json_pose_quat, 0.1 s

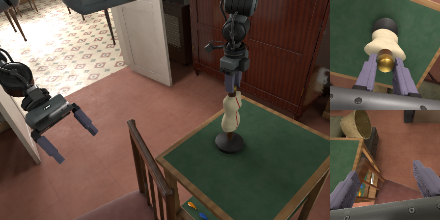R 531 -304 390, 67 30 -68, 41 -91 0, 94. L 482 233 295, 0 0 -100, -29 96 0, 30. Base. Camera 1032 -280 820, -71 31 -63, 49 86 -12
{"right": {"position": [0.531, -0.304, 0.390], "rotation": [0.084, -0.896, -0.193, -0.391], "gripper": 0.094}, "left": {"position": [0.482, 0.233, 0.295], "rotation": [0.001, -0.144, 0.990, 0.001], "gripper": 0.030}, "base": [0.000, 0.000, 0.000]}

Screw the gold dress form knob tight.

{"left": {"gripper": 0.013}}
